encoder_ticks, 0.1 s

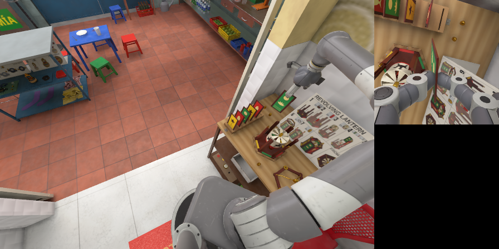R joints 43 60 71 72 149 -93 -105, 755 -95 331, 10 -1 -100, 90 -43 9, 0, tips 0 -12 176, 30 100 175, 0 8 178, -30 99 175. Torso joints 858. Base. Camera 23 184 924, 47 22 -86, 41 -91 -1
2540,2731,2856,2869,3746,990,858,0,0,-12,176,30,100,175,0,8,178,-30,99,175,858,0,0,2048

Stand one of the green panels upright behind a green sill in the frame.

2636,2719,2918,2923,3771,971,746,0,0,-4,172,30,99,175,0,-6,171,-30,99,175,858,0,0,2048
